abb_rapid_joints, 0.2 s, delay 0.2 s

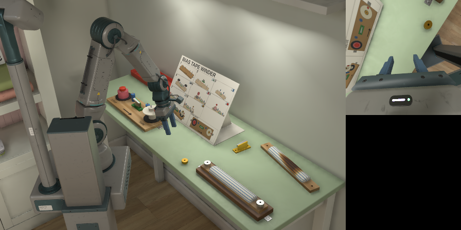R joints 53 16 3 134 -26 27 -95, 266 -307 100, -8 -19 -98, -93 38 0, 55. Torso joints 580. Base. Camera -1304 -386 1141, 85 4 -53, 0 -100 -6
MoveAbsJ [53.0,16.2,3.4,134.3,-26.0,26.6,-94.6], vmax, fine, tool0;
g_MoveTo 54.7;
Set_torso [579.6];
Set_base [0.0,0.0,0.0];

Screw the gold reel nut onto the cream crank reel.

MoveAbsJ [74.7,21.2,7.5,133.3,-15.6,23.7,-119.5], vmax, fine, tool0;
